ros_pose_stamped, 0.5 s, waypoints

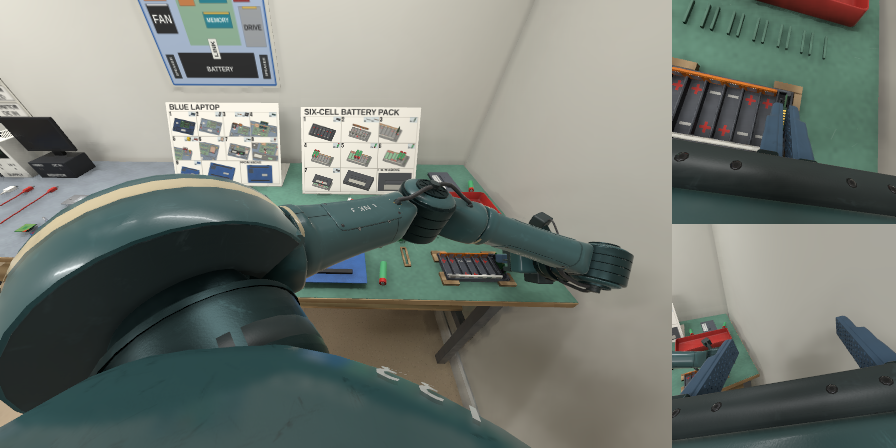R 431 -263 435, 93 35 -11, 37 -89 28, 110. L 634 99 45, 42 53 -74, 79 -62 0, 5. Base. Head 53 42. Camera 79 67 489, 44 59 -67, 80 -60 0
right_pose: {position: {x: 0.4309, y: -0.2634, z: 0.4348}, orientation: {x: -0.706, y: -0.237, z: -0.667, w: 0.027}}
right_gripper: {position: 0.1100}
left_pose: {position: {x: 0.6344, y: 0.0994, z: 0.0448}, orientation: {x: -0.839, y: -0.408, z: -0.324, w: 0.156}}
left_gripper: {position: 0.0049}
base: {forward: 0.0000, left: 0.0000, turn_left: 0.000}
head: {pan: 0.926, tilt: 0.738}

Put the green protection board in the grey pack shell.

right_pose: {position: {x: 0.4311, y: -0.2634, z: 0.4348}, orientation: {x: -0.706, y: -0.237, z: -0.667, w: 0.027}}
left_pose: {position: {x: 0.6339, y: 0.0987, z: 0.0332}, orientation: {x: -0.841, y: -0.408, z: -0.319, w: 0.157}}
left_gripper: {position: 0.0000}
base: {forward: -0.0001, left: 0.0001, turn_left: 0.001}
head: {pan: 0.924, tilt: 0.738}
